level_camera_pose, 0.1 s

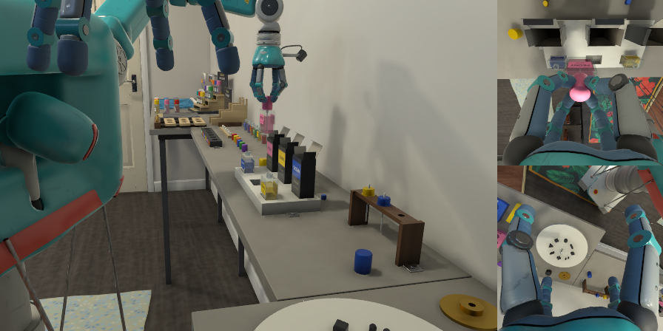R -86 -3 298, 0 100 0, 15 0 99, 126, tips 0 -73 123, 72 0 123, 0 72 123, -72 0 123. L 49 87 1014, 0 100 -2, 84 -1 -54, 19, tips 0 16 121, 16 0 122, 0 -16 122, -16 0 122. Base. Camera 321, 0 25 97, 100 -1 0
R478499325500600500515500599126t500500500i500500500m500500500r500500500 L512522504500600498584499446019t500500500i500500500m500500500r500500500 B500500500

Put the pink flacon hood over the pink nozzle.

R479499325 L517519513500600498584499446004t500469476i459500461m500541460r541500461
